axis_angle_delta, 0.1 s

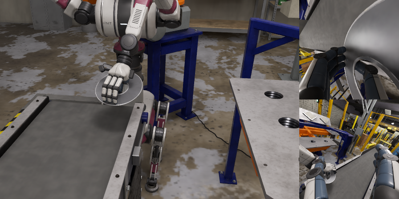R 575 -115 1358, 77 64 -8, 60 -67 43, 126, tips 0 -75 145, 23 74 147, 0 74 147, -23 74 147. L 722 51 975, 63 -18 -75, -72 21 -66, 0, tips 0 2 142, 23 -16 145, 0 -16 145, -23 -16 145. Camera 1733 301 1518, -88 -9 -46, -11 99 2

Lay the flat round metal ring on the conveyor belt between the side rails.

right position: 0.0 0.0 0.0
left position: 1.2 -4.9 -2.0; rotation: 0.00 0.00 -1.00 4.5; gripper: 0.0; thumb: 0.0 -1.9 -1.2; index: 0.0 1.0 -0.3; middle: 0.0 0.8 -0.3; ring: 0.0 1.1 -0.4
